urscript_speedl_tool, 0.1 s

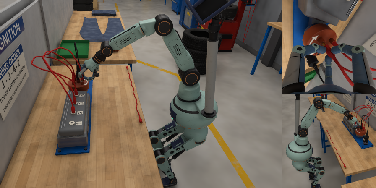R -332 661 1194, -64 77 -2, -77 -64 -4, 16, tips 0 -17 132, 13 7 132, -15 6 132. Base. Camera 834, 3 54 84, 100 -6 0

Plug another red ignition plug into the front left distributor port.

speedl(in_tool([-0.013, -0.002, 0.028, 0.00, 0.00, 0.00]), a=5)
rq_move(252)
set_thumb([0.000, 0.000, 0.000])
set_index([0.000, 0.000, 0.000])
set_middle([0.000, 0.000, 0.000])
set_base([0.000, 0.000, 0.00])
